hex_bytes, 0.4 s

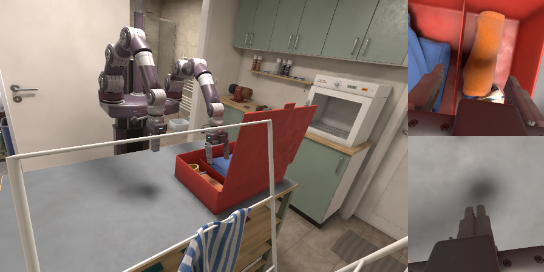R -158 423 818, 4 100 -5, 58 -6 -81, 5. L 129 452 846, 19 95 -25, -81 1 -59, 92. Base. Camera 1462, 5 38 92, 99 -13 0

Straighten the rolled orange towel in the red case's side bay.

800800800800800800EB980D8A29988368167BD060800800800
